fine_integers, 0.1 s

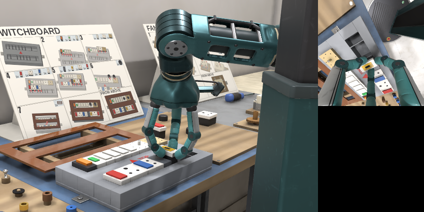R 142 211 54, 2 2 -100, -97 26 -1, 22, tips 0 -20 151, 16 9 151, -18 10 151. Base. Camera -674 335 340, 97 -11 -23, -11 -99 4
14192,21103,5410,-18957,24770,44,2249,0,-1965,15145,1615,932,15148,-1761,1017,15148,0,0,0

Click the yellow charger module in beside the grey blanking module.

14190,21106,5105,-18951,24764,62,728,0,-1241,14836,989,518,14887,-864,118,14649,22,-7,-1
